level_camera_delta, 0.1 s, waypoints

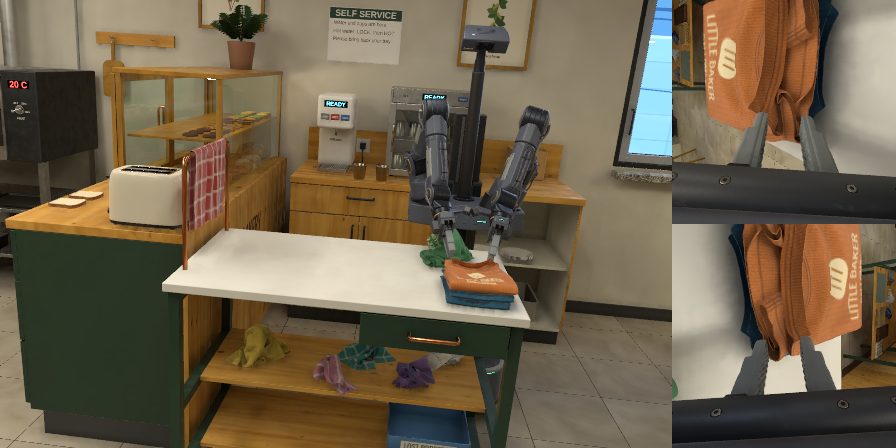R 414 581 1851, 14 67 -73, -6 -73 -68, 30. L 546 583 1839, -28 68 -68, 7 72 69, 30. Base. Camera 1452, 2 27 96, 100 -6 0

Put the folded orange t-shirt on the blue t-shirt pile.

R499480496521500498500 L499481496520500498500 B500499500
